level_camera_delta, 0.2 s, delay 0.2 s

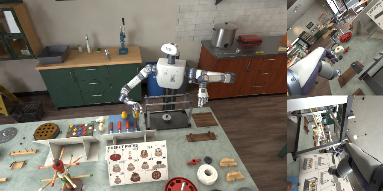R -78 1079 1107, 24 54 -80, 81 -57 -14, 50, tips 15 15 124, 24 79 125, 6 79 125, -10 40 66, -21 39 59. L 445 978 1098, -4 96 -26, 16 26 95, 27, tips 15 -26 124, 24 -67 126, 7 -68 125, -10 -40 66, -21 -39 60. Base. Camera 1274, -2 62 78, 100 3 0

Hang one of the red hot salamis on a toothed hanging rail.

R477531501527482517501t500500500r500500500l500500500 L500500500t500500500i500500500m500500500r500500500l501500500 B500500500
